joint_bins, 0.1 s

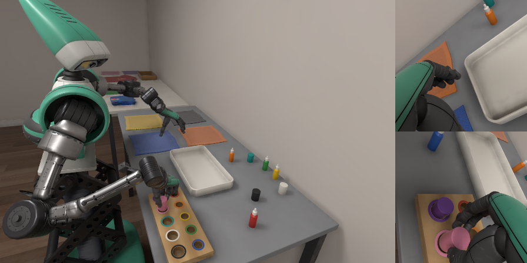R joints -31 30 48 134 81 -91 -48, 268 -359 889, -2 -1 -100, 67 75 -2, 25, tips 15 25 124, 24 65 126, 6 66 125, -10 42 56, -22 42 51. L joints 81 30 -80 122 43 -98 85, 431 0 965, 0 0 -100, -100 0 0, 96, tips 15 12 123, 21 -106 124, 4 -106 125, -13 -107 122, -28 -104 102. Torso joints 256. Base. Camera 103 -945 1446, 40 81 -43, 90 -42 5

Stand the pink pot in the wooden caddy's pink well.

127 127 127 128 127 129 127 29 128 128 128 128 128 128 128 128 128 128 128 128 128 128 128 128 128 128 128 128 128 128 255 128 128 128 128 128 128 128 128 128 128 128 128 128 128 128 128 128 128 128
